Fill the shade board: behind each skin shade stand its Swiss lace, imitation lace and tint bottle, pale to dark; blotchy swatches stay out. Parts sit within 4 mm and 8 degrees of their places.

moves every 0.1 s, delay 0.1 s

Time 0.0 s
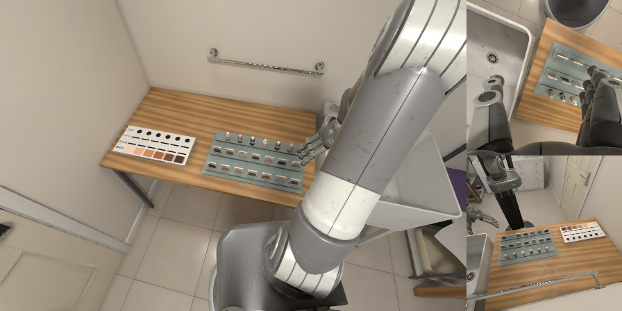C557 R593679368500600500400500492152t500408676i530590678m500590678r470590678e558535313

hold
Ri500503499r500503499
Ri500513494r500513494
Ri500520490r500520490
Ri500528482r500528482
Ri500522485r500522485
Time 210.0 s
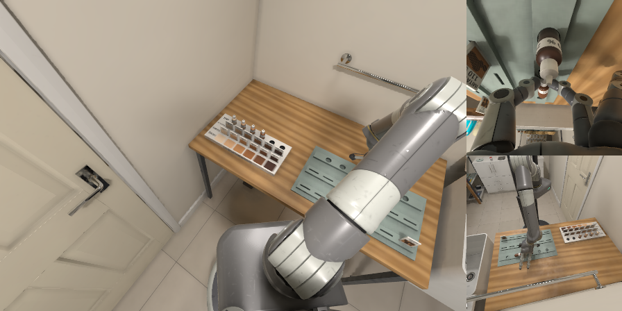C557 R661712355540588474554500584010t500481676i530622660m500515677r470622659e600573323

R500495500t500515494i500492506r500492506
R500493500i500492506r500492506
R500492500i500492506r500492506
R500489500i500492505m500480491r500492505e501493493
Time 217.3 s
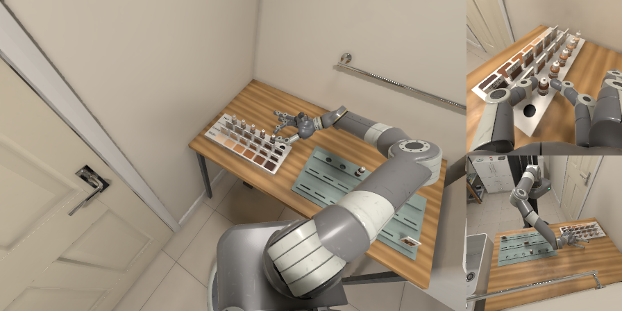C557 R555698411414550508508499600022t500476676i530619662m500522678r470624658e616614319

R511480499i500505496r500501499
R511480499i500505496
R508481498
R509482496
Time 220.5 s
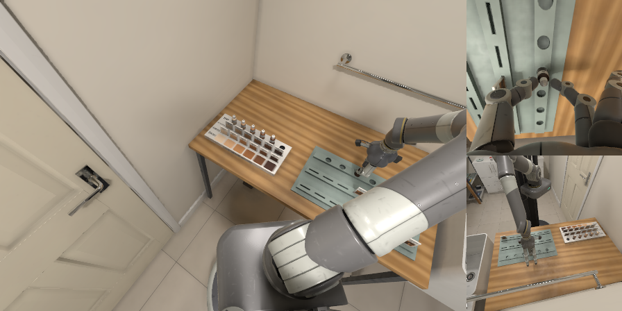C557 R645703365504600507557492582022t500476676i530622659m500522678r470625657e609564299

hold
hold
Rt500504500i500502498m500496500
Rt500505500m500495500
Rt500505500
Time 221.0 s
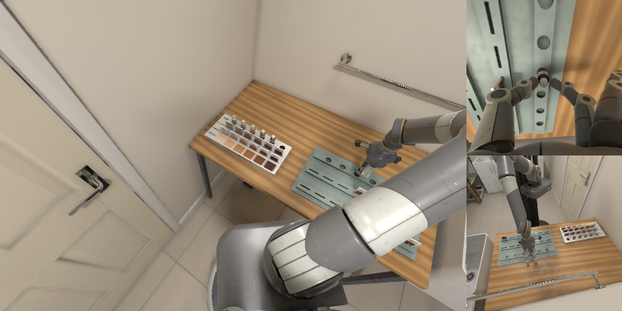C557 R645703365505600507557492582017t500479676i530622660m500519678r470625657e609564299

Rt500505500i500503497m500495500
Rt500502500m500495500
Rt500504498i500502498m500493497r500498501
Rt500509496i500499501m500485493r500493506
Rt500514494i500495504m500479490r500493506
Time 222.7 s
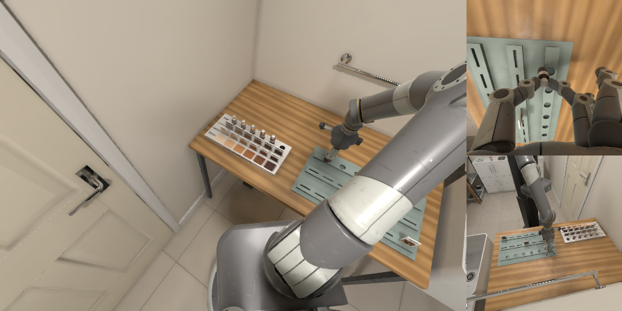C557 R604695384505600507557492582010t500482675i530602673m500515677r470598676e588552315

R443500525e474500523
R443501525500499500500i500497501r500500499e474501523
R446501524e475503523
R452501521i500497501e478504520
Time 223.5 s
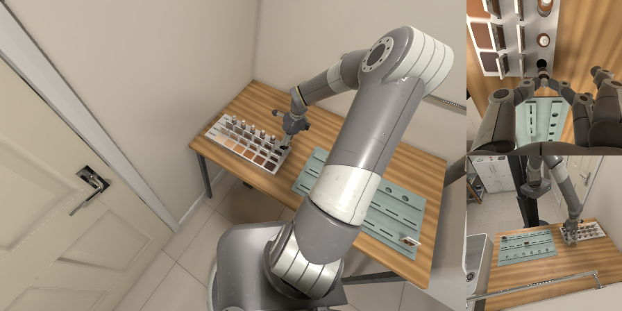C557 R564697401505600506556492582010t500482675i530595676m500515677r470595676e570555331

hold
hold
hold
R498501501
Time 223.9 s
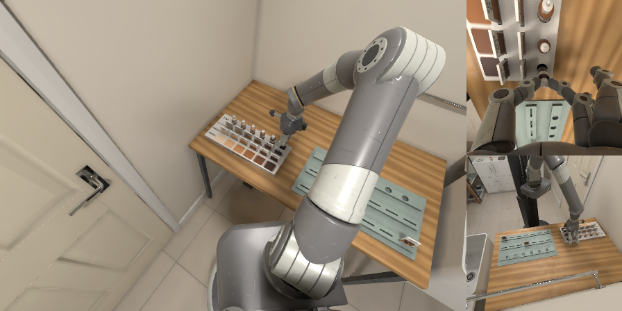C557 R563697402505600507556492582010t500482675i530595676m500515677r470595676e570555332

R496502501
R497503501
R499504500
R500506500
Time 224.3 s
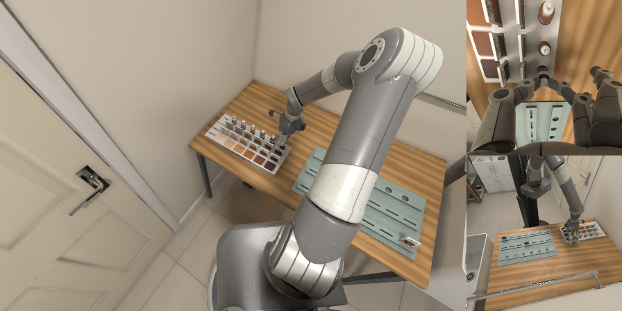C557 R562699402505600507556492582010t500482675i530595676m500515677r470595676e569556333

R500508500
R500509500
R500508500
R500504500
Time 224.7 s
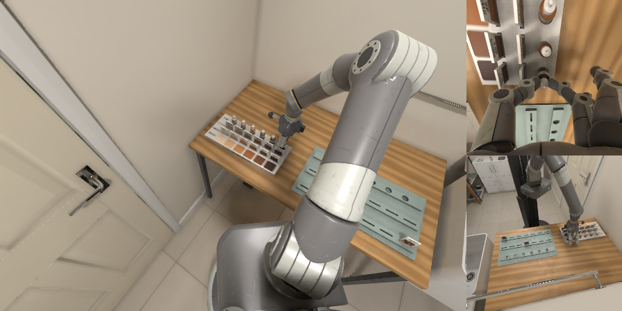C557 R561702402505600507556492582010t500482675i530595676m500515677r470595676e569558335

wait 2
Rt500510496m500485494
Rt500503499m500495498
Rt500499500m500501500
Rt500498500m500502500
Rt500497500m500503500
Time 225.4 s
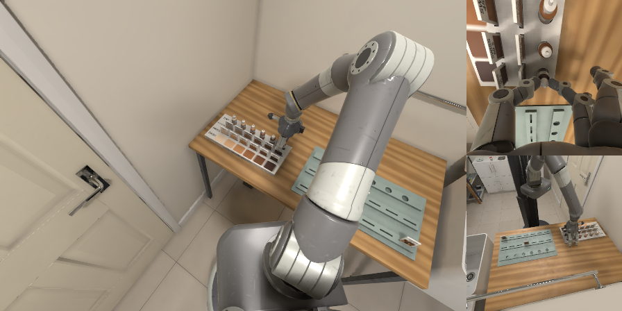C557 R561703402505600507556492582015t500480675i530595676m500518678r470595676e569558335

Rt500497500
hold
Ri500507497m500501500r500507497
R500499500t500499500i500518490m500502500r500518490
R500493500t500499500i500520489r500520489
R500485500t500499500i500519488r500518488
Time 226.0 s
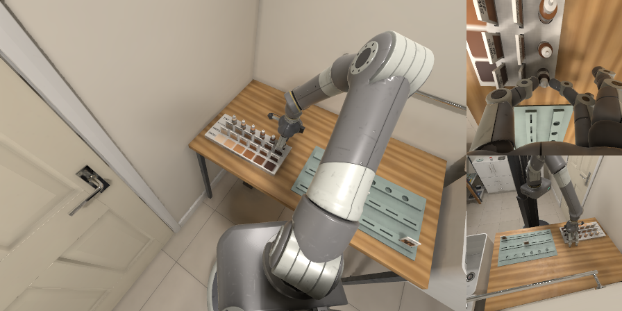C557 R561702402505600507556492582019t500478675i530605671m500520678r470605671e569557334

R500476500i500514490r500514489
R499468499i500509492r500510492
R497461496t500499500
R496458493i500503497r500503497e497477476
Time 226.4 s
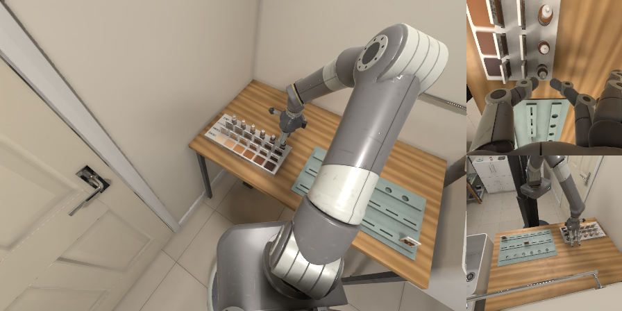C557 R561690402505600507556491582021t500477676i530621660m500521678r470623659e568549327

R491458487i500503497r500501499e495476473
R487461481i500503497
R484465477i500503497
R482471474i500503497
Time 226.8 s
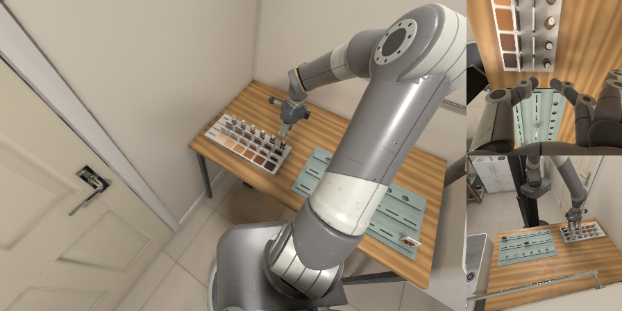C557 R557672396505600508556491582021t500476676i530619662m500521678r470625657e563538314

R484480476i500503497
R487487481i500503497
R492494490
hold
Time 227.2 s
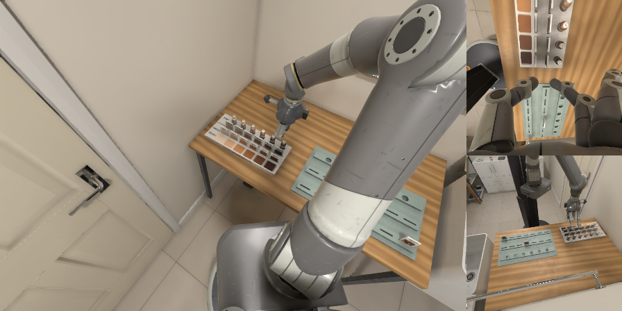C557 R550664386505600508556491582021t500476676i530616664m500521678r470625657e558532306

hold
Ri500506495
R500500499
hold
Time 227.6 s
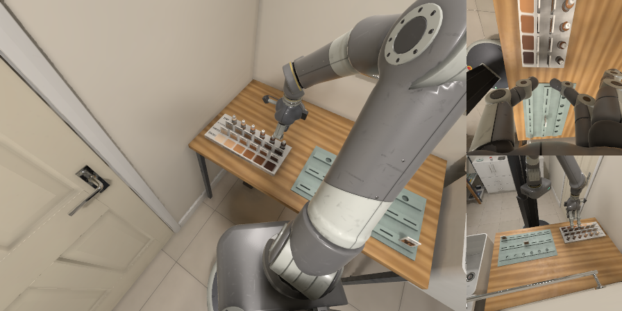C557 R550664386505600507556492582021t500476676i530616664m500521678r470625657e559532306

Ri500505496
Ri500505496
Ri500505496
Ri500504496
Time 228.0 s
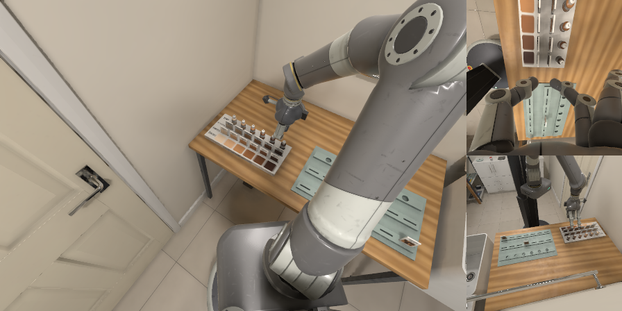C557 R550664386505600507556492582021t500476676i530621660m500521678r470625657e559532306

Ri500503497
hold
hold
hold
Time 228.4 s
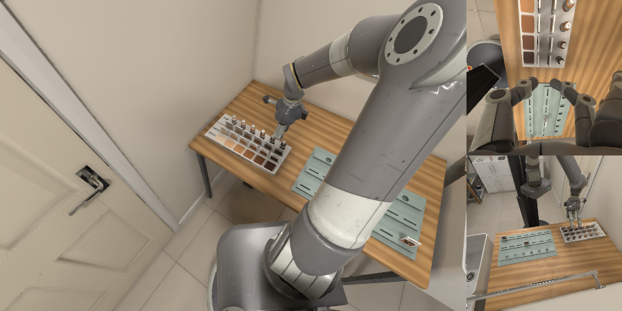C557 R550664386505600507556492582021t500476676i530624657m500521678r470625657e559532306

hold
hold
hold
hold
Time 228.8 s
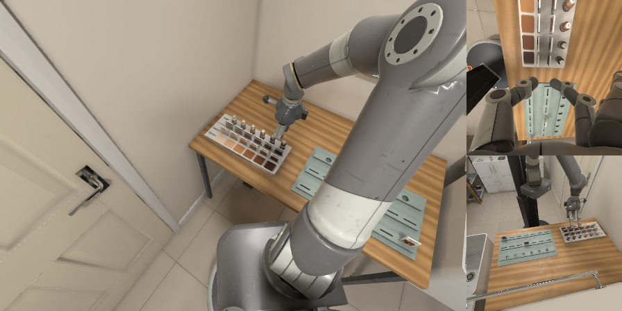C557 R550664386505600507556492582021t500476676i530624657m500521678r470625657e559532306

done
